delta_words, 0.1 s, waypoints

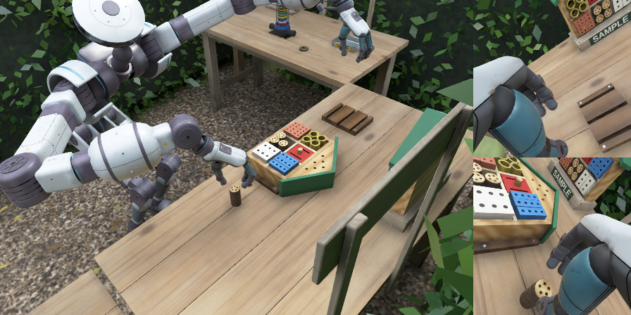R -69 829 793, 0 100 0, 100 0 -4, 47, tips 22 24 153, 30 91 155, 6 91 155. L 410 696 1322, 0 100 0, -68 0 73, 51, tips 21 -23 153, 30 -94 155, 6 -94 154. Camera 940, -5 68 73, 100 7 0

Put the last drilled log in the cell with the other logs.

R down 10 tipnear 1 close 1t500500500i500500500m500500500 L right 0t500500500i500500500m500500500
